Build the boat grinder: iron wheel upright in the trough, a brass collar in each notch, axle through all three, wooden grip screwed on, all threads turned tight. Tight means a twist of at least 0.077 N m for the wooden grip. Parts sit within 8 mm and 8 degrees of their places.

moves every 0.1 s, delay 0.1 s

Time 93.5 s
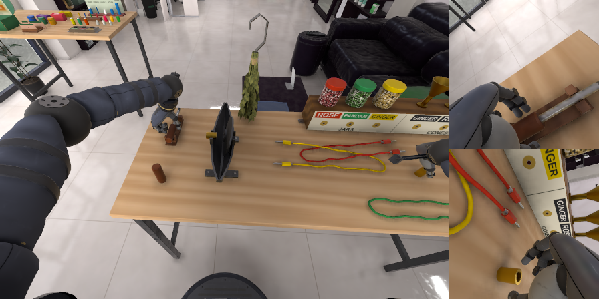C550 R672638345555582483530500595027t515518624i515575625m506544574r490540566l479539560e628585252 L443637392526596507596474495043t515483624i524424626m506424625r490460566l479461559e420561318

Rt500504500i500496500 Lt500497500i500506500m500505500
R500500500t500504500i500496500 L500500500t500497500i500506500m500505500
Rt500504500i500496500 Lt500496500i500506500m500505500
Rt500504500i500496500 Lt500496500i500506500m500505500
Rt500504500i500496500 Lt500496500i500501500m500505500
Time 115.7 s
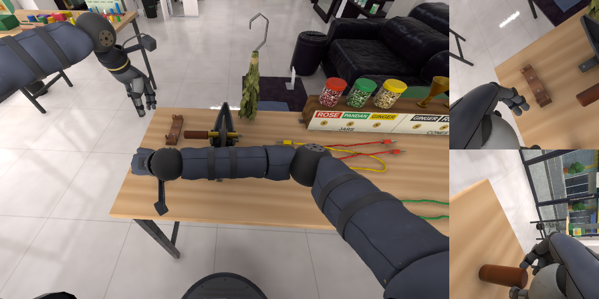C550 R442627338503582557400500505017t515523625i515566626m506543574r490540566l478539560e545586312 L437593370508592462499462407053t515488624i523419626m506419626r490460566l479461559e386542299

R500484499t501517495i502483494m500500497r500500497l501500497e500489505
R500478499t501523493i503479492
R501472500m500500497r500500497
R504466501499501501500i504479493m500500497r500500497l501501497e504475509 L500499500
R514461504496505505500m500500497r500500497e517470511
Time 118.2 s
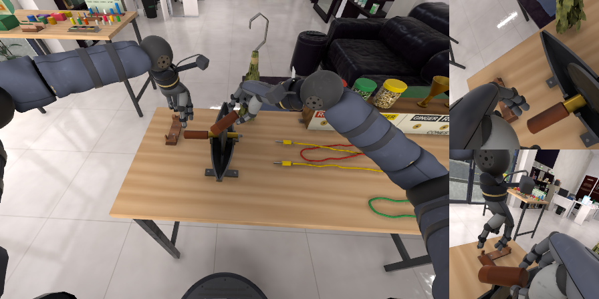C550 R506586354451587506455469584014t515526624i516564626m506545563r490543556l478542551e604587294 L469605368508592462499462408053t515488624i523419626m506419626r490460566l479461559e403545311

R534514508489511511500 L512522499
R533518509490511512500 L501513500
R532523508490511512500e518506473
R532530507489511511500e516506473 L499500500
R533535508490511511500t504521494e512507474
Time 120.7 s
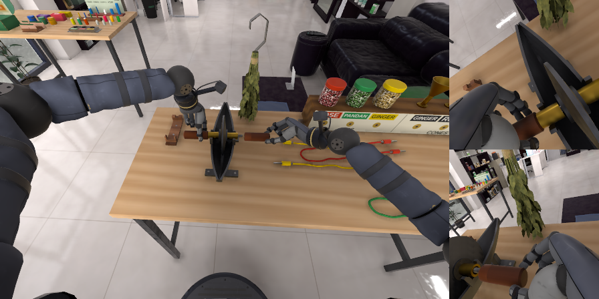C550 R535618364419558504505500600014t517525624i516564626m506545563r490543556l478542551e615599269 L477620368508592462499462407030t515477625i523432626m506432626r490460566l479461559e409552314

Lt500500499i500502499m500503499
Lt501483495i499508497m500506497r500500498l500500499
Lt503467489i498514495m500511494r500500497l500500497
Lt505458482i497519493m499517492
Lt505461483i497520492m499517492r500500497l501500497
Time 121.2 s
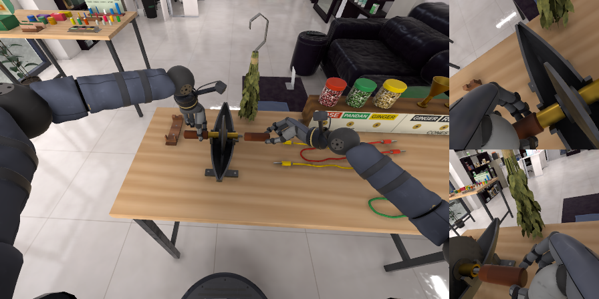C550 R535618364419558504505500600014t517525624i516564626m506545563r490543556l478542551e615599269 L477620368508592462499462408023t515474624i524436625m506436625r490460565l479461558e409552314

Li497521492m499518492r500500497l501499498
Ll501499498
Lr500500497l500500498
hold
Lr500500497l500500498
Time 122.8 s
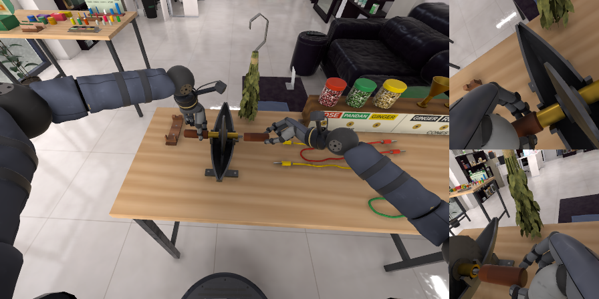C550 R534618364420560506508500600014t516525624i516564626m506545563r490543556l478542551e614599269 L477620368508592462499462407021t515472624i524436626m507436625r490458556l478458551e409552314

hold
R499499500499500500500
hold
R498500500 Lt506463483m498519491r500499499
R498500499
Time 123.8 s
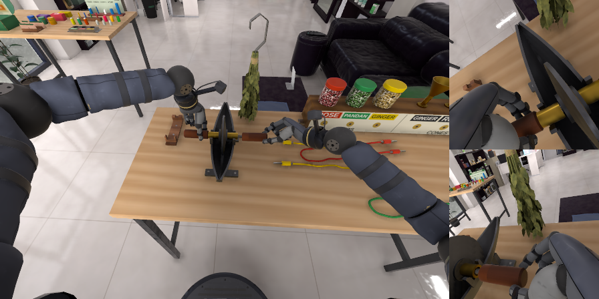C550 R532618364420560506508501600014t516525624i516564626m506545563r490543556l478542551e613599270 L477620368508592462499462407021t515472624i524436626m507436625r490457556l478458551e409552314

hold
hold
R498499500
R496499500
R495500500
R495500501
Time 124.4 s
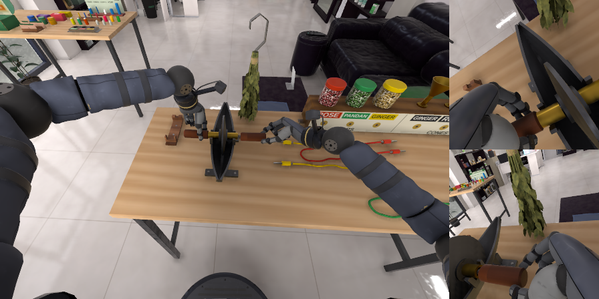C550 R531618364420560506508501600014t516525624i516564626m506545563r490543556l478542551e613600270 L477620368508592462499462407021t515472624i524436626m507436625r490457556l478458551e409552314

R495500501
R496500500
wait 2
Lt507463483
hold
Rt501516496i502483494
Rt500505499i500494498
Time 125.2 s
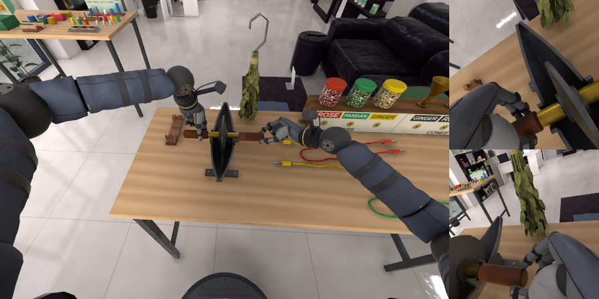C550 R530618364420560506508501600014t516525624i516564625m506545563r490543556l478542551e612601271 L477620368508592462499462407021t515472624i524436626m507436625r490457556l478458551e409552314

Rt500499500i500501500
Rt500498500i500502500
Rt501497500i501503500
Rt501496500i501504500
Rt500493500i500510500m500499505r500498503l501498502
Rt499496500i499508500m500499506r500499503l501497503
Rm500500506r500498506l501498506
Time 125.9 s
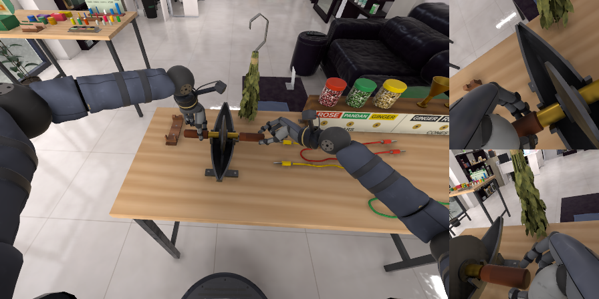C550 R529618364420560506508501600022t516520624i516571626m506544563r490543556l478541551e612601271 L477620368508592462498462407021t516472624i524436626m507436625r490457556l478458551e409552314

Rm500500506r500499504l500499505
Rm500500506
R501500500r500500502l500500502
R503499500r500500502l500500502
R506498500r500500502 Li496522491
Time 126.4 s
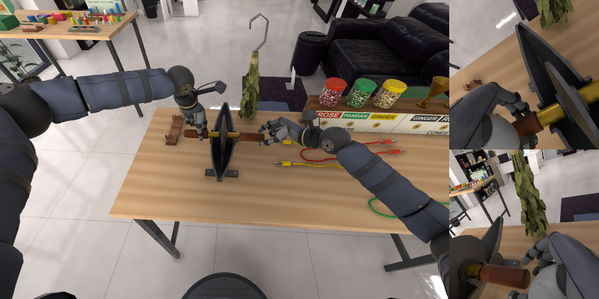C550 R529618364420560506508501600027t515518624i515576626m506544573r490541562l478539558e612601271 L477620368508592462498462407021t516472624i524436626m507436625r490457556l478458551e409552314

R510494499r500500502
R513483498500500498500
R513474497501500496500r500500502
R505477493502500490500r500499501
R496486488503501484500
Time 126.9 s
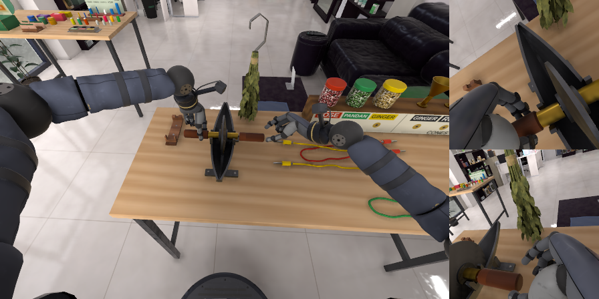C550 R534613364422562506508500600027t515518624i515576626m506544574r490541565l478539559e615596270 L477620368508592462498462407021t516472624i524436626m507436625r490457556l478458551e409552314

R490492487503502482500
R488495488503502482500
R487497488503502481500
R487497487504502481500
R487497487504502481500e488498520
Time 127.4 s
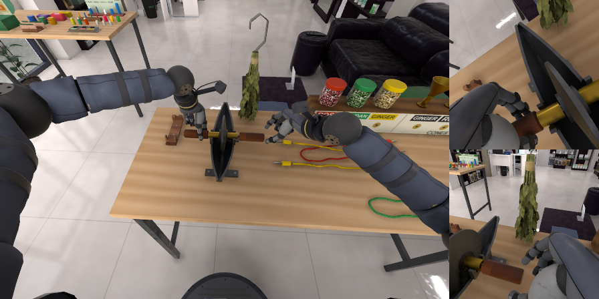C550 R531608357446583513509491599027t515518624i515576626m506544574r490540566l478539559e614594276 L477620368508592462498462407021t516472624i524436626m507436625r490457556l478458551e409552315

R488498487503501481500
R488498488503501481500
R487497488503502481500
R487497487503502481500
R487498487503502482500
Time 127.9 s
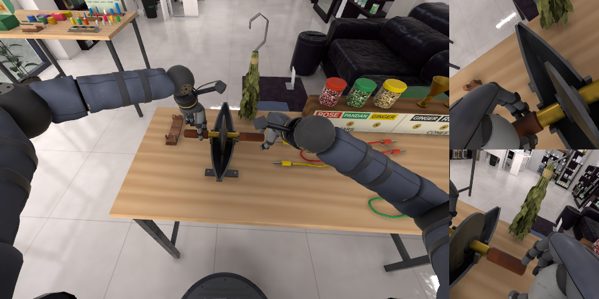C550 R526607351478596520508481598027t515518624i515576626m506544574r490540566l478539559e605594287 L477620368508592462498462407021t516472624i524436626m507436625r490457556l478458551e409552314

R490500490503501485500
R493500493502501490500
R497500497500500495500
R499500499500500498500
hold
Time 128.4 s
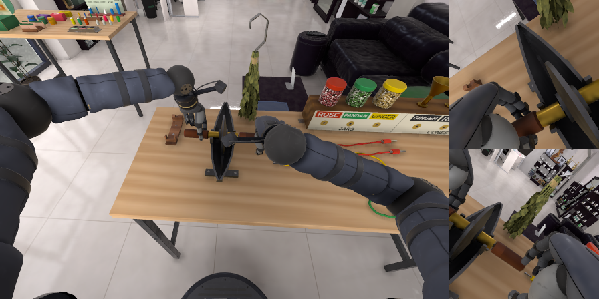C550 R522606346501597525505475597027t515518624i515576626m506544574r490540566l478539559e596594296 L477620368508592462498462407021t516472624i524436626m507436625r490457556l478458551e409552314

R500500500
hold
Rt515505501i500510500m499500505r500500501
Rt541527493i503533495m498510532r499500517l501498505
Rt552549477i506554483m497553551r496527549l497507529
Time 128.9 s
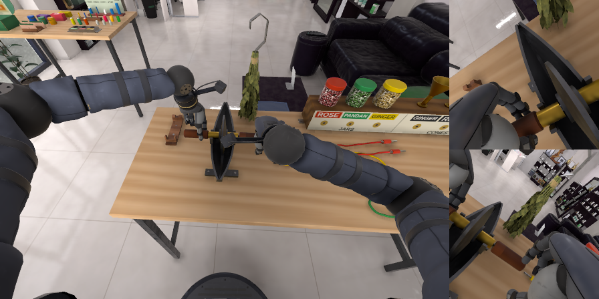C550 R522606346502597525505475597027t518518625i515578626m506544575r490540566l478539559e595594296 L477620368508592462498462407021t516472624i524436626m507436625r490457556l478458551e409552314

Rt538565460i509551476m498598530r491579547l488543544
Rt502565454i509531480m500598495r493599517l478573527
Rt487542470i506513489m501561476r496576487l482574498
Rt484520487i503508492r500531482l494546482
Rt491505499m500506494r500510491l500515489
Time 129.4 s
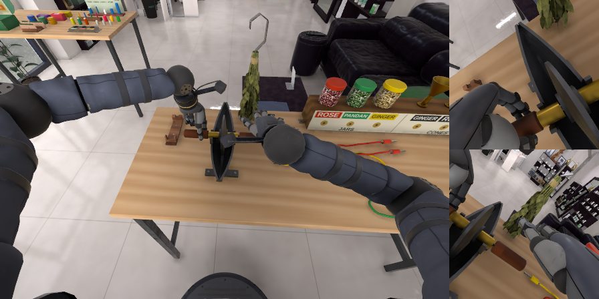C550 R522606346501597525505475597029t561601575i526639601m504651605r482637606l459612594e595594296 L477620368508592462498462407021t516472624i524436626m507436625r490457556l478458551e409552314

R499503499t496502500r500507493l502505496
R495518496t500500499r500505495l501503498
R491534492t501500500
R491540490t499500500l500502498e498516489
R493535491t499500500l500501499e499513489 Le501496500
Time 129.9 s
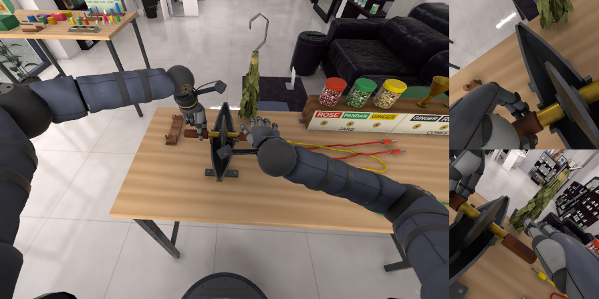C550 R520616344502597525505475597030t557603574i527643597m504654602r482645598l460622586e595597293 L477620368508592462498462407021t516472624i524436626m507436625r490457556l478458551e409552314

R496528491e500510490
R498522494
R501518511
R502516529
R503514541m501498503
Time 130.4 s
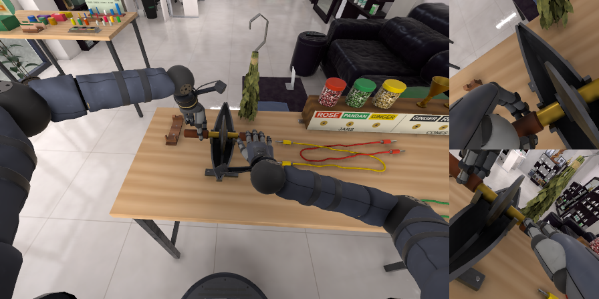C550 R518627343501596526505474596032t556604574i527645595m504655600r482646596l460623585e595602289 L477620368508592462498462407021t516472624i524436626m507436625r490457556l478458551e409551315

R503510545i500497504
R503507543t502499500i500497503m500499501e493492513 L500500501
R503508541t501499502i500499501e491491514
R502497524
R501485503t500499503i500501499
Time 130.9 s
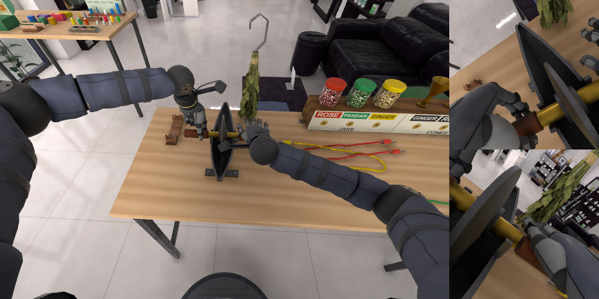C550 R520632366501597526505474597029t559603573i527643598m504653603r482645597l460623585e592599294 L477620368508592462498462407021t516472624i524436625m507436625r490457556l478458551e409551315

R499479477t496501502
R498481457t497501500
R497487447e508504491
R497493448e506505491
R498505463e504507491
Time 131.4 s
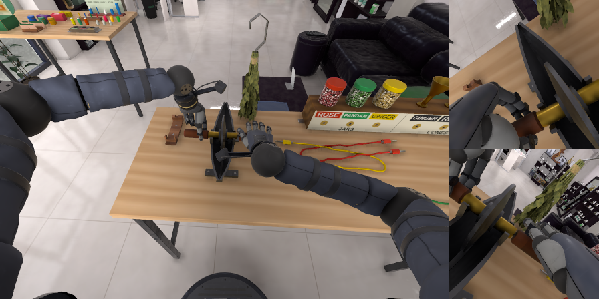C550 R519623348501597526505474597029t555604574i527643597m504653602r482645597l460623585e594599292 L477620368508592462498462407021t516472624i524437625m507436625r490457556l478458551e409551315

R499515483
R501519509
R502517530
R503514541
R503510544i500497503e494493511 Lt505463484m498517492
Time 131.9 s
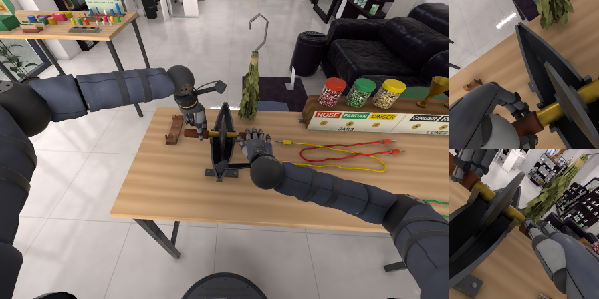C550 R519630349502597526505474596031t555604574i527645594m504654602r483646596l460623585e595602290 L477620368508592462498462407021t516472624i524437625m507436625r490457556l478458551e409551315

R502507543i500498503e493492513
R502508541i500500501
R502498524t498500503
R501485503
R500479477
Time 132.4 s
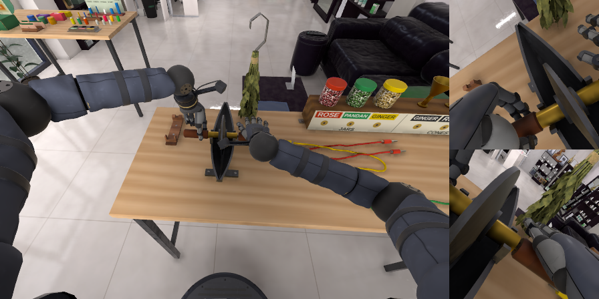C550 R520630366501597525505475597029t556604574i527644597m504653602r482645597l460623585e591598294 L477620367508592462498462408021t515472624i523437625m505436625r490457556l478458551e409551314

R498482456e509500494
R497488447i500500499e508503491
R497493448t500501499e505506490
R498505463t499501499
R499515483499500500500t501500500i500499500
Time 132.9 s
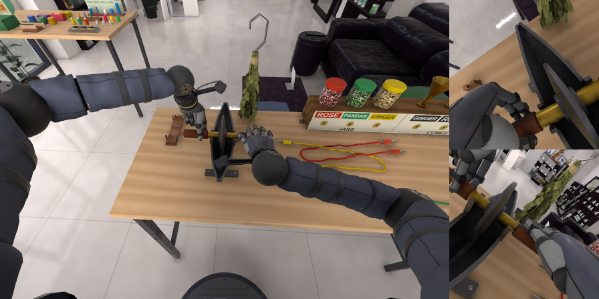C550 R519623343501597526505474597029t556604574i526641600m504653602r482645597l460623585e595599292 L477620368508592462498462407021t515472624i523437625m505436625r490457556l478458551e409551315

R500519509i500499500
R502517530t500500501i500501498
R503517542t499500500i501501498
R503514545t501500500i501500499e493493512
R503511543t499501500e492492514
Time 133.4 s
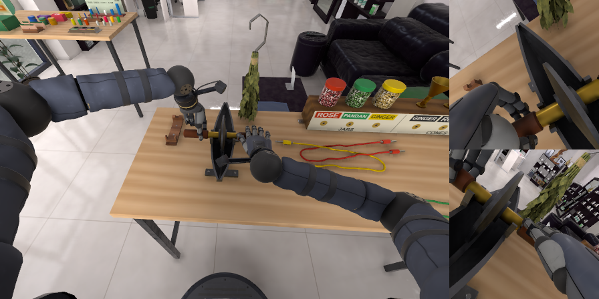C550 R519630354501596527505473596029t558604573i526643597m504653602r482645597l460623585e594601291 L477620368508592462498462407021t515472624i523437625m505437625r490457556l478458551e409551315

R503509538t498500502e492494512
R502498522i501503496
R500485503t500498502i500503496
R499479478
R498482457t499500500i500503496
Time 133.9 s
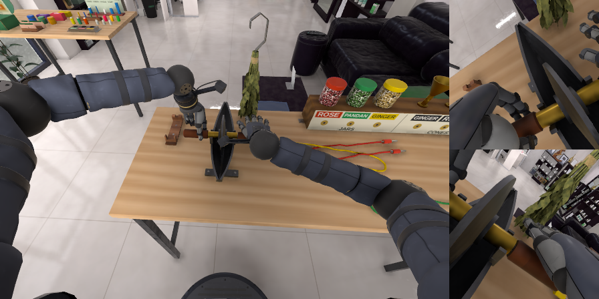C550 R520627364501597525505475597029t556604575i527642599m504653602r482645597l460623585e592597295 L477620367508592462498462408021t515472624i523437625m505436625r490457556l478458551e409551314

R497487447i500502497e508503491
R497493448e506504491
R498505463i501503497
R499517483
R500519509 Lt505463484m500516493
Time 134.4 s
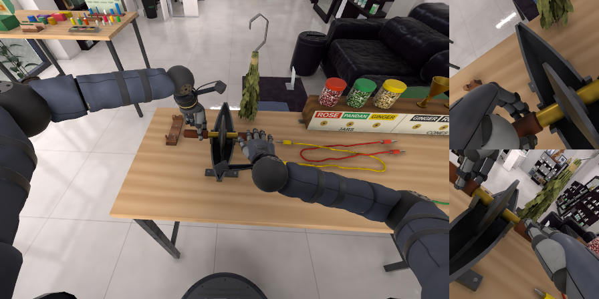C550 R519624342501597525505475597029t555604574i526642599m504653602r482645597l460623585e595600291 L477620368508592462498462407021t515472624i523437625m505436625r490457556l478458551e409551315

R502517530
R502515541e496495509
R502510545e494492512
R503507544t501500500i499498502e492493511
R503510542t499499502i499498502e490494512
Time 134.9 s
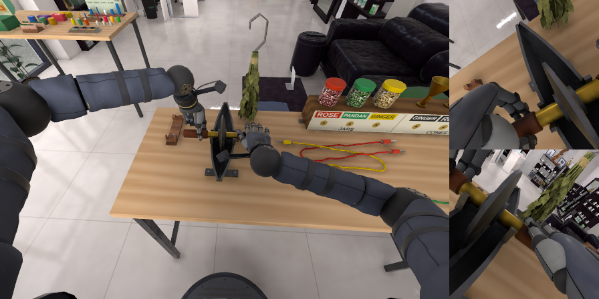C550 R519630358501596527505473596030t556604572i527645595m504653602r482645597l460623585e594600293 L477620368508592462499462407021t515472624i523436625m505436625r490457556l478458551e409551315

R502498524t498499503
R501485502t498499503i500499501
R499479477
R498481457t501500500
R498487447e508504491
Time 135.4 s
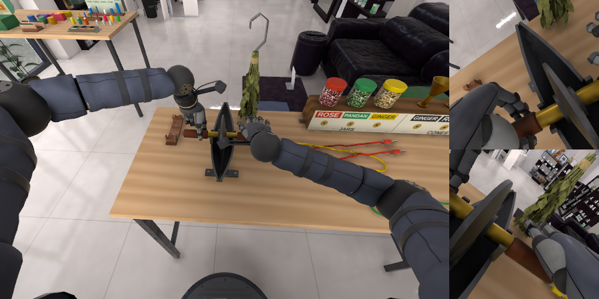C550 R519626359501597525505475597030t555603575i527643597m504653602r482645597l460623585e593597295 L477620368508592462498462407021t514472624i523437625m505436625r490457556l478458551e409551314

R498494448e506506491
R498505463e503508491
R499516483e501508492
R500519509e500504496
R502517529e498499502
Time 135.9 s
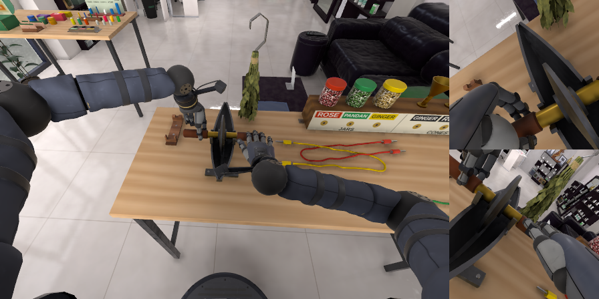C550 R519627342501597525505475597031t556603575i527644596m504655600r482645597l460623585e595600291 L477620368508592462499462407021t514472624i523437625m505436625r490457556l478458551e409551315

R503515541e496496507
R503511545e493494510
R502507544t499500500i500498503e492494511
R503510543t497500502i500500501e489494512
R502499525t497500502
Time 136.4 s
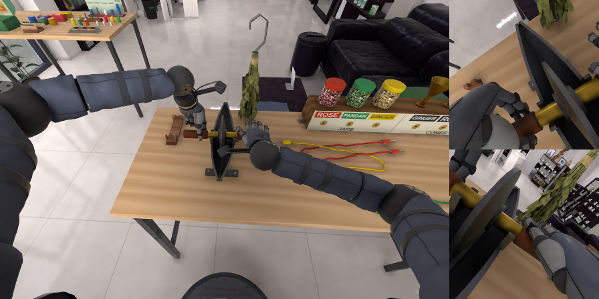C550 R519631363500596527505473596029t557604573i527643597m504653602r482645597l460623585e593598294 L477620368508592462499462407021t515472624i523437625m504436625r490457556l478458551e409551315

R502486504t498500502
R499479477i500501498
R498481456
R497487446t501500500e508504492
R498492449i500501498e506504493
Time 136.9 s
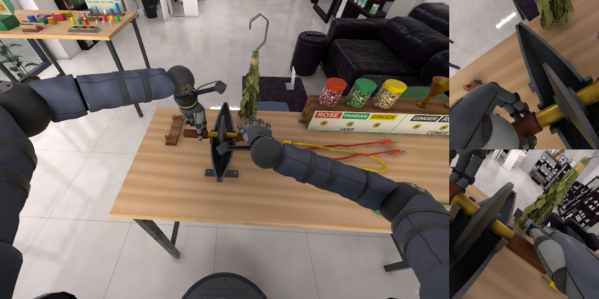C550 R519624354501597525505475597029t555604575i526643598m504653602r482645597l460623585e594597294 L477620368508592462498462407020t514472624i523437625m504436625r490457556l478458551e409551315

R499496468t499500500
R500499488t498501500
Rt500500499
Rt501500500
R500502499
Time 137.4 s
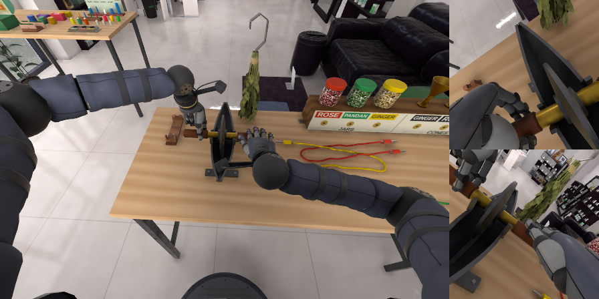C550 R519623342501597525505475597028t555604574i526641600m504653602r482645597l460623585e595598292 L477620368508592462498462407020t514472624i523437625m504436625r490457556l478458551e409551314

R499511495
R499521494
R501522510
R502520528
R503518541i501496504e496494508 Lt504463484i497523490m501516493
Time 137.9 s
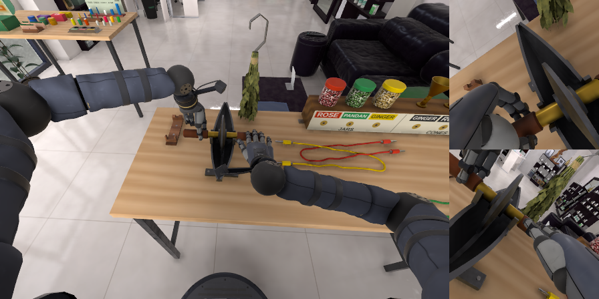C550 R518628345501596528505472596031t556604575i526645595m504655600r482646596l460623585e595601291 L477619368508592462499462407020t515472624i523437625m504437625r490457556l478458551e409551316

R504516548i501496504e494491512
R504514547i502495505e492493512
R505512540t498499502i502500498e490495511
R506499525t493501503i501503496e494493510
R503486507t494500504i500504495e498491509
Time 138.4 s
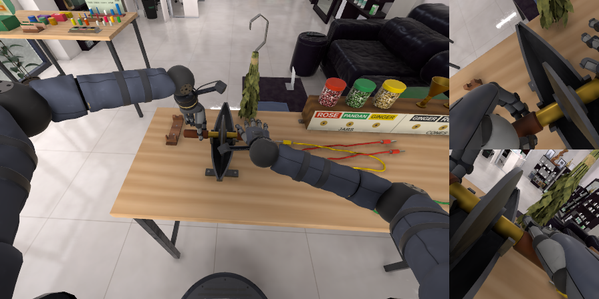C550 R519632365500596527505473596027t558604572i527640602m504653602r482645597l460623585e593598295 L477620368508592462499462407020t515472624i522437625m506437625r490457556l478458551e409551315

R499479481t497500503
R497479457t499500501
R497486445t501500500i500503496
R498491448t501500499e505505492
R499497467
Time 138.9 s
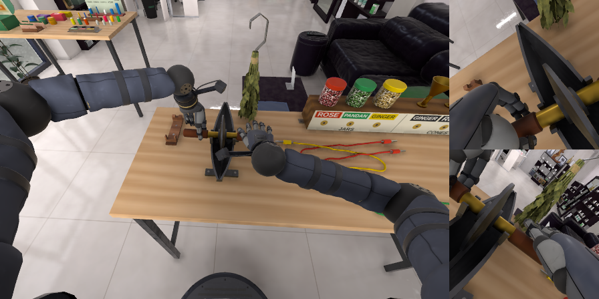C550 R519623348501597525505475597028t555604575i527641600m504653602r482645597l460623585e595597294 L477620368508592462499462407020t514472624i522437625m506437625r490457556l478458551e409551315

hold
hold
R500500500
R500501499
R499511495
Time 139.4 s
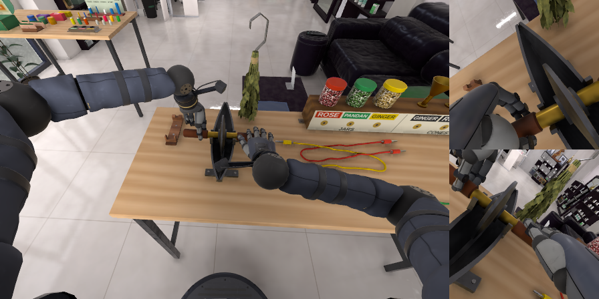C550 R519623342501597525505475597028t556604574i527641600m504653602r482645597l460623585e595598292 L477620368508592462499462407020t514472624i522437625m506437625r490457556l478458551e409551314

R499521494
R501522509
R502520527
R503518540i501496504e496495507
R504516545i501496504e495492511
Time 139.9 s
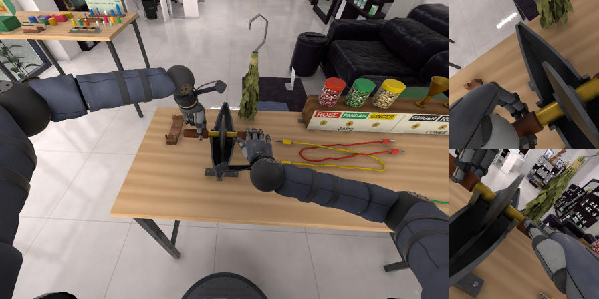C550 R518629349501596528505472596031t556604574i526646594m504654602r482646596l460623585e595600292 L477619368508592462499462407020t515472624i522437625m506437625r490457556l478458551e409551316

R503513536i501497502
R504512523i501500498
R503509512t497500503i501502495
Ri500503496
Rt496500504i500501498
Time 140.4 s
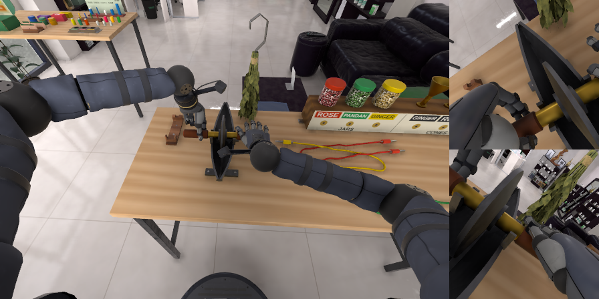C550 R519631361499596528504472596028t559605571i527642599m504653602r482645597l460623585e594598295 L477620368508592462499462407020t515472624i522437625m506437625r490457556l478458551e409551316

Rt496499505i499501499
R503507505t494500505 Lt503471490i499517494m499512495
R503501508t493500505 Lt501490498i500506499m500504499
R503493512 Lt500501500i500499500m500499500
R503484514t495499505 L500500502t500502500i499498500m500498500
R503475509t500499501 L500499500t500503499i499497499m500497499
